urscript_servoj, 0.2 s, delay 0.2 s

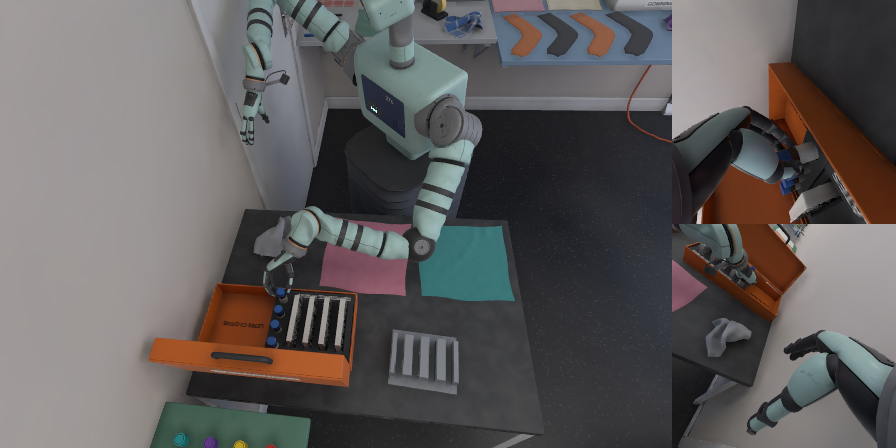R joints -34 135 54 123 113 -46 48, 430 -177 274, 0 0 -100, 86 50 0, 81, tips 13 -10 103, 18 89 104, 3 90 105. L joints 47 33 -34 95 31 -91 26, 623 214 88, 36 61 -71, -86 52 0, 16, tips 12 -24 104, 18 -52 105, 3 -53 105. Torso joints 243. Base. Camera 709 720 1010, -29 -52 -80, -82 57 -8
servoj([-0.5902, 2.3627, 0.9398, 2.1479, 1.9662, -0.8061, 0.8451]) # right
rq_move(0) # right
set_thumb([0.013, -0.010, 0.103]) # right
set_index([0.018, 0.089, 0.104]) # right
set_middle([0.003, 0.090, 0.105]) # right
servoj([0.8160, 0.5679, -0.5874, 1.6632, 0.5335, -1.5902, 0.4465]) # left
rq_move(204) # left
set_thumb([0.012, -0.024, 0.104]) # left
set_index([0.018, -0.052, 0.105]) # left
set_middle([0.003, -0.053, 0.105]) # left
set_torso([0.243])
set_base([0.000, 0.000, 0.0000])

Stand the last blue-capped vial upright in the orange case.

servoj([0.8056, 0.5676, -0.5977, 1.6506, 0.5129, -1.5627, 0.4469]) # left
rq_move(251) # left
set_thumb([0.012, -0.032, 0.102]) # left
set_index([0.018, -0.047, 0.104]) # left
set_middle([0.003, -0.050, 0.104]) # left
set_base([0.000, 0.000, -0.0002])
